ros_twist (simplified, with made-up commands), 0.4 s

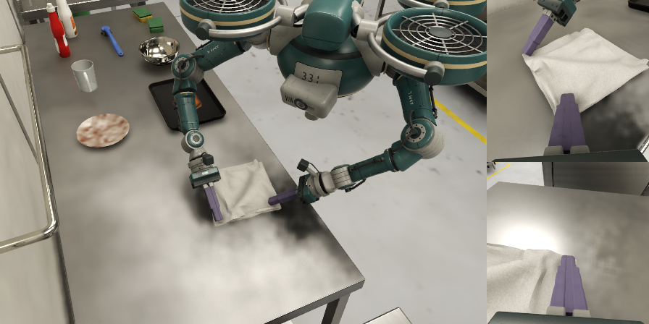R 409 -174 18, 58 58 -57, 70 -71 0, 0. L 296 -47 17, 14 -78 -61, -98 -17 0, 0. Camera 1094 150 977, -67 -24 -70, -35 93 1

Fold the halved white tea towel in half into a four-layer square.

right_twist: {linear: {x: 0.000, y: 0.000, z: 0.000}, angular: {x: 0.00, y: 0.00, z: 0.00}}
right_gripper: {position: 0.000}
left_twist: {linear: {x: -0.015, y: 0.025, z: 0.000}, angular: {x: 0.00, y: 0.00, z: 0.00}}
left_gripper: {position: 0.000}
